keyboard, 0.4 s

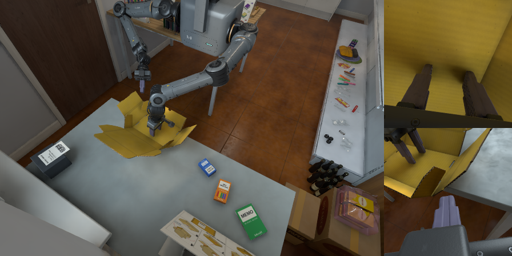R -254 844 929, 2 49 -87, -100 0 -3, 0. L -152 919 683, -13 99 8, -55 0 -84, 46. Base. Camera 1705, 5 79 61, 100 -6 0

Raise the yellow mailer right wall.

R> d29 r31 s10 i10 q9 j1
